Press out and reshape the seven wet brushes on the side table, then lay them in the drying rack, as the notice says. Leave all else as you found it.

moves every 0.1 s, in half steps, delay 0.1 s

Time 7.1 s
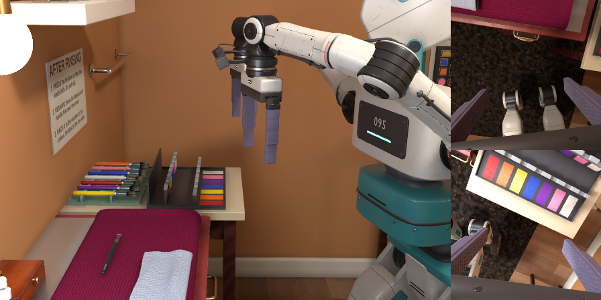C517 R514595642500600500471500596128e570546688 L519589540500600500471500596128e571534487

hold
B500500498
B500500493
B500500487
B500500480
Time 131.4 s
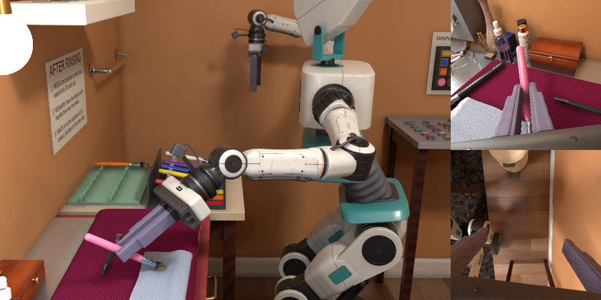C517 R531595783500600500517500598128e602546799 L451618474426553458451500587013e570589533

hold
hold
hold
hold
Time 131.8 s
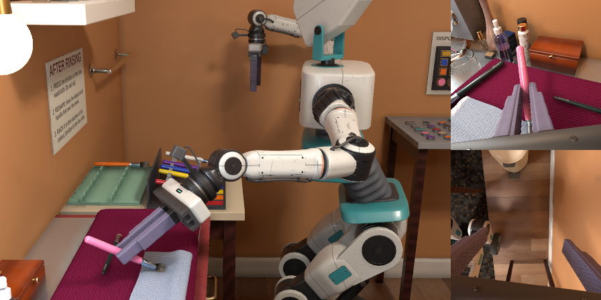C517 R531595783500600500517500598128e602546799 L451619474426553458451500587013e569589533

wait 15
L498502501
L498504501
L500504500
hold
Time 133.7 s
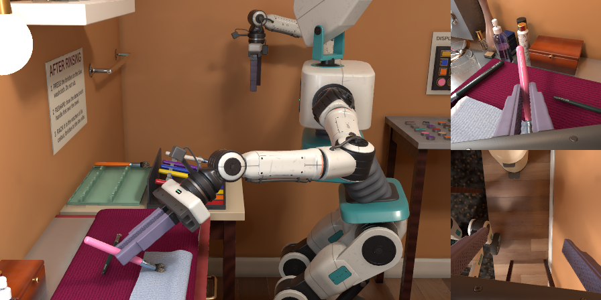C517 R531595783500600500517500598128e602546799 L451619474426553458451500587013e569589533

hold
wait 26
L500480500
L500458500e494504501
L501448506
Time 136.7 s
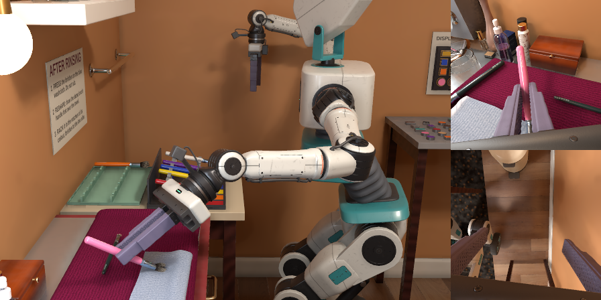C517 R531595783500600500517500598128e602546799 L451618474426553458451500587013e569589533

L502450514500502500500
L504468536500508500500
L507488561500512500500
L512502585500518500500
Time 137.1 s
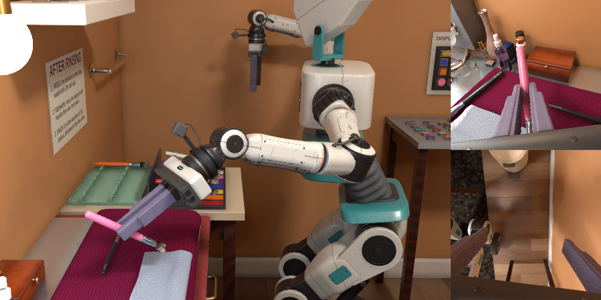C517 R531595783500600500517500598128e602546799 L452608479425553461453500588013e570590533

L515506599500522500500e541536507
L516506606500524500500e537536509
L517508608500526500500e536530509
L517508608502526499500e534526510
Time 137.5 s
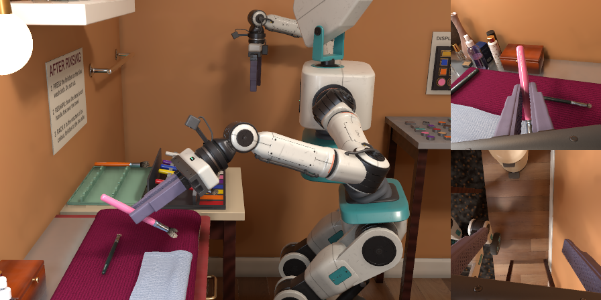C517 R531595783500600500517500598128e602546799 L455608499420553471467500594013e578596534

L517508608502524499500e531520509
L516508610500524500500e529516508
L517508608500524500500e524514508
L514510598502522499500e519512507
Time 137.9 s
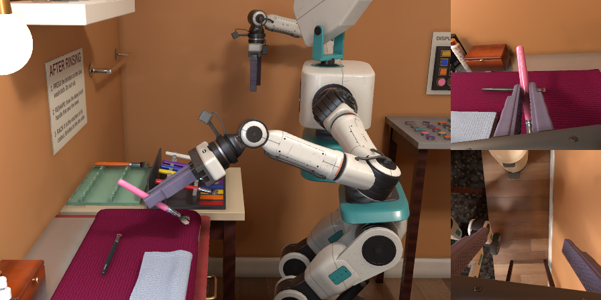C517 R531595783500600500517500598128e602546799 L459610523416553486484501599013e585601536

L510514584502520499500e513508505
L499526563502516499500
L488538539502510499500e503488496
L480546519e500472491
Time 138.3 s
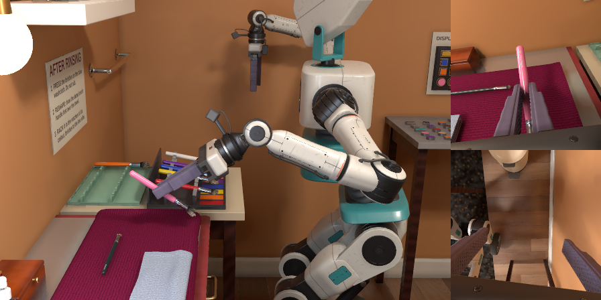C517 R531595783500600500517500598128e602546799 L461614541415553498498500600013e588603537

L474546506e491458486
L462530500e472456484
L451512499e457462485
L443504501e443466488
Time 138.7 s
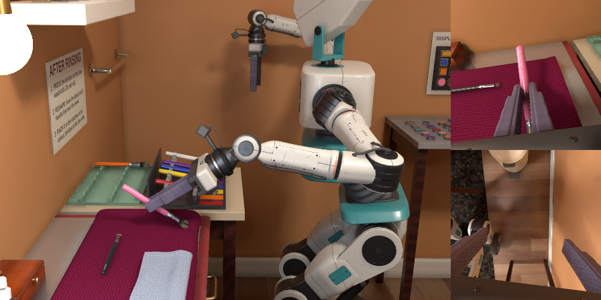C517 R531595783500600500517500598128e602546799 L454622544415553500500500600013e585595535

L438500501
L437498499
L437500499
L438500501
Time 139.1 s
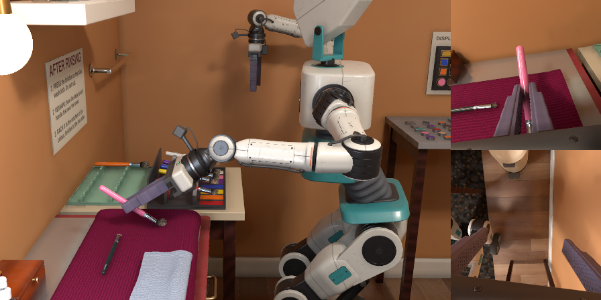C517 R531595783500600500517500598128e602546799 L441623544415553500500500600013e572587532

L438498501
L437498499
L440498500
L451492499
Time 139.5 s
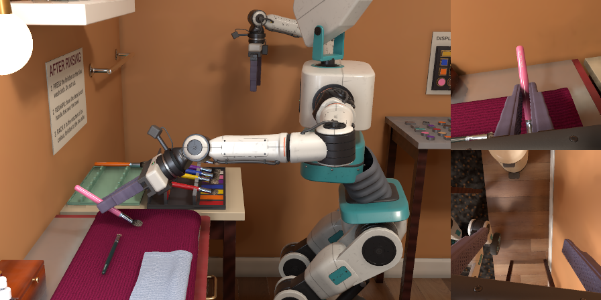C517 R531595783500600500517500598128e602546799 L428623544416554500500500600013e558580534

L464482500
L475464499
L484450499
L491456500
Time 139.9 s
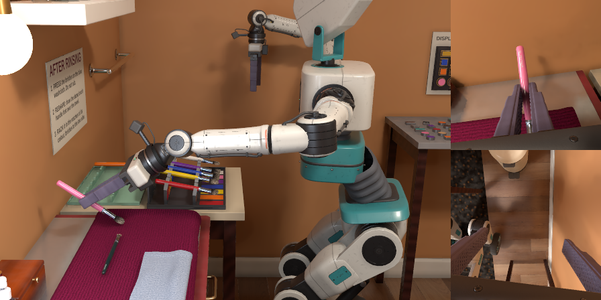C517 R531595783500600500517500598128e602546799 L418619544415553500500500600013e549576536

L495470503
L496484500
hold
hold
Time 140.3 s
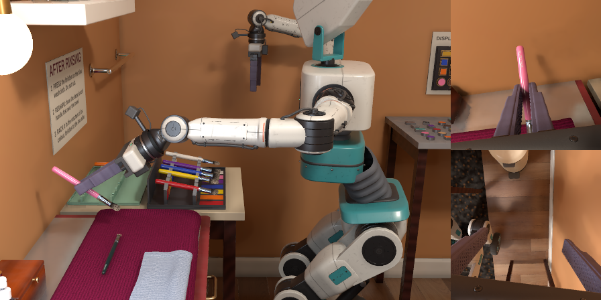C517 R531595783500600500517500598128e602546799 L416612544415553500500500600013e548575536

hold
hold
hold
L510498520499500498500
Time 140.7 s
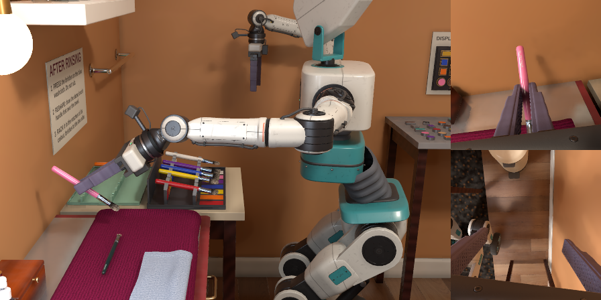C517 R531595783500600500517500598128e602546799 L416611544415553500500500600013e548575536

L521496543500500496500
L530490567501500493500
L538488588499500489500
L542488595498500487500
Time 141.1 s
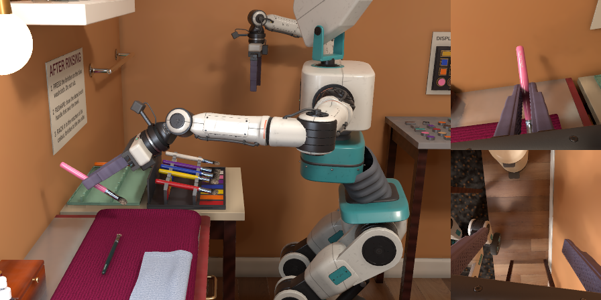C517 R531595783500600500517500598128e602546799 L420610553417556500500500600013e549575536

Re500500500 L543488597501502488500e487480506
L543490597501502488500
L543490597500500487500
L543494599500500487500
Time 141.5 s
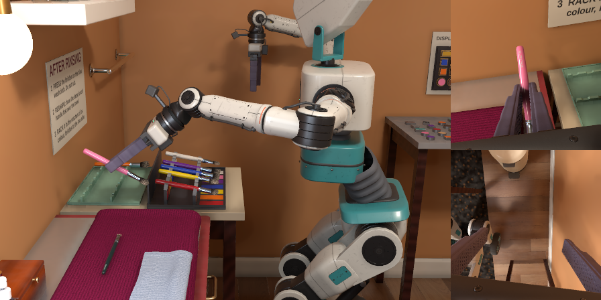C517 R531595783500600500517500598128e602546799 L430607574422562500500500600013e547572537

L543494599501502488500
L543500599500502487500
L543502597500500487500
L543504597501500488500e452454539
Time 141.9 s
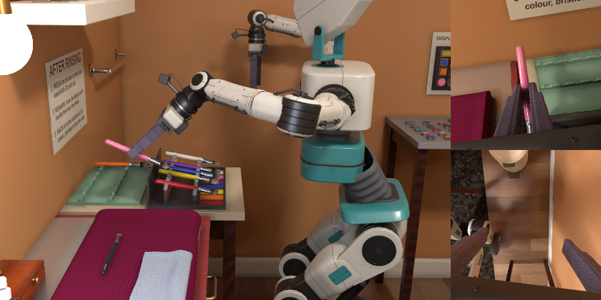C517 R531595783500600500517500598128e602546799 L439606596428570500500500600013e539565541

L543506599501502488500
L544508596500502487500
L544512596500500487500
L543512597501500488500e448460567
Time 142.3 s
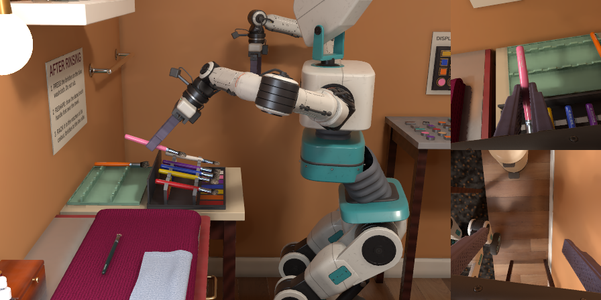C517 R531595783500600500517500598128e602546799 L449608618435576500500500600013e527556551

L543512597501502488500e453460572
L544512596501502488500
L544514596501500488500
L544520590500500491500
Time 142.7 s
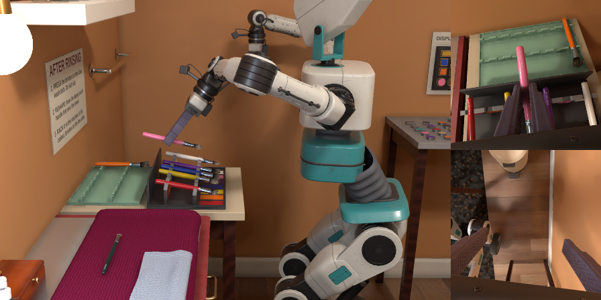C517 R531594783500600501517499598128e602546799 L459611640442581500500500600013e516547567

L542530577501502493500
L534542552501502497500
L527548529501502502500e485506534
L520542513502500504500
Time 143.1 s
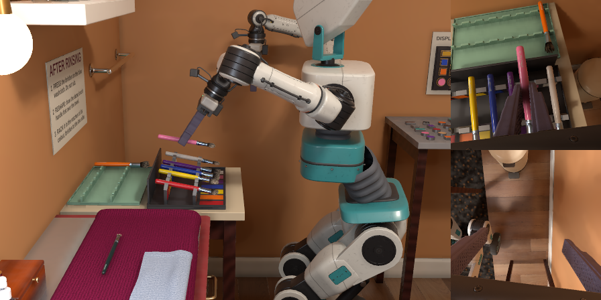C517 R531595783500600500517500598128e602546799 L468617656446584500500501600013e508546583

L511528504502500504500
L504514500
hold
hold
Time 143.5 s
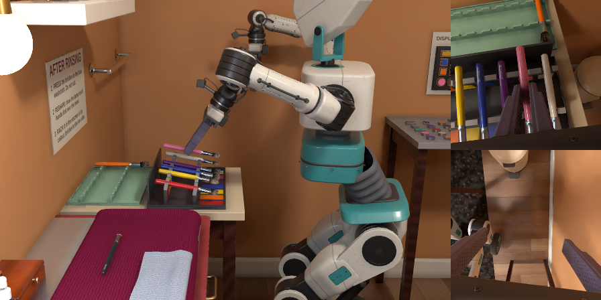C517 R531595783500600500517500598128e602546799 L471624658444583500500500600013e507547585

L500518500
L498534501
L498536501
L499530498
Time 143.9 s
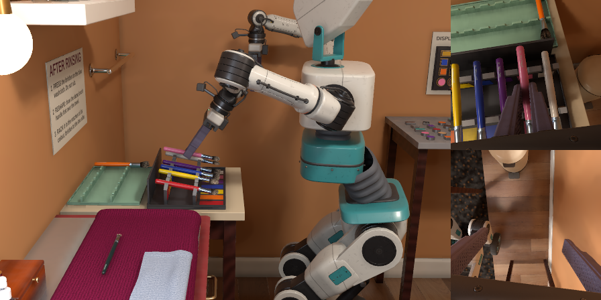C517 R531595783500600500517500598128e602546799 L470628658444583501500500600013e505549586

L502524499
L502520499500500500520
L500512500
hold
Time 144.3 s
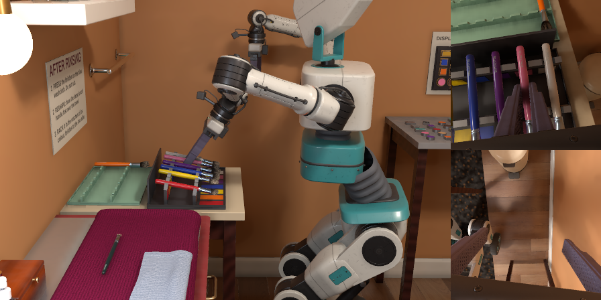C517 R531595783500600500517500598128e602546799 L470633658444583500500500600013e504552587

hold
hold
hold
L496478500
L491454500499500498500
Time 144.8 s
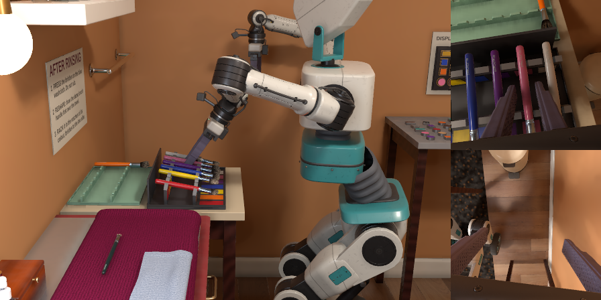C517 R531595783500600500517500598128e602546799 L470634658444583501500500600033e504552587

L483434502498500496500
L472426507499500494500
L451444517501500493500e505478511
L432472529501500493500
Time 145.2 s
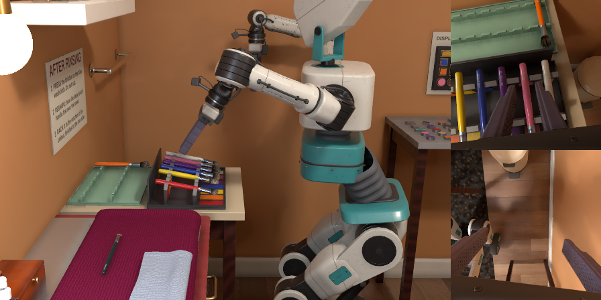C517 R531595783500600500517500598128e602546799 L467621659446584500500500600033e507547585

L417494536498500492500
L408504540500500491500
L404510540501500493500
L403514538501500493500
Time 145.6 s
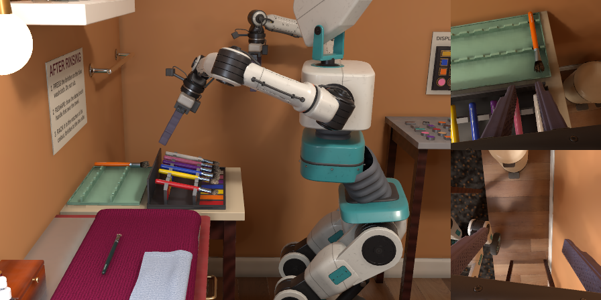C517 R531595783500600500517500598128e602546799 L449618666453588500500500600033e503549595

L405522533501500493500
L408528525500500496500
L420532514501502497500
L437532508501502497500
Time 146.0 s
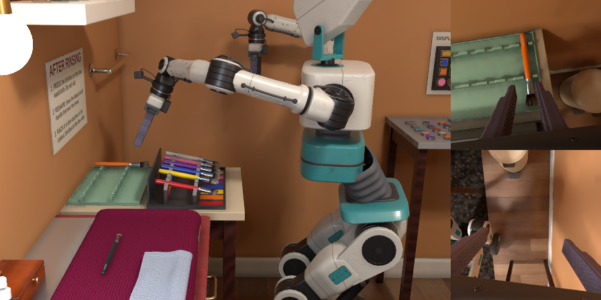C517 R531595783500600501517499598128e602546799 L428622673459591500500500600033e498557611

L456526501
L471518501500500500500
L485510501
hold
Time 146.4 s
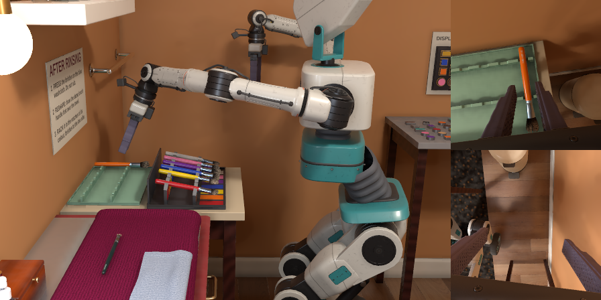C517 R531595783500600500517500598128e602546799 L417628674462592501501500600033e498565621

hold
hold
L495520498
L488542499
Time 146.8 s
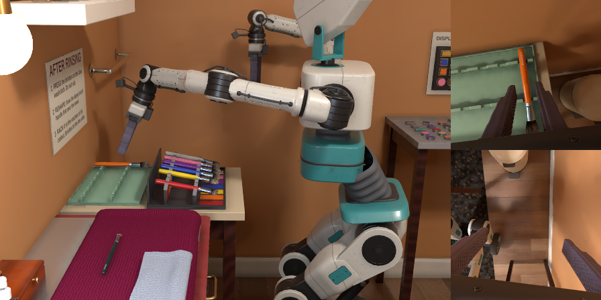C517 R531595783500600500517500598128e602546799 L417628674461592501501500600033e498565622

L487550500
L486546502
L487538500
L488528499
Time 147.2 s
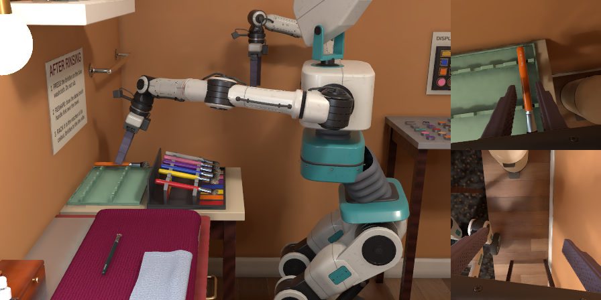C517 R531595783500600500517500598128e602546799 L414638674461592501501500600033e497571625

L493514499
L498504501
hold
L500500500498500501467
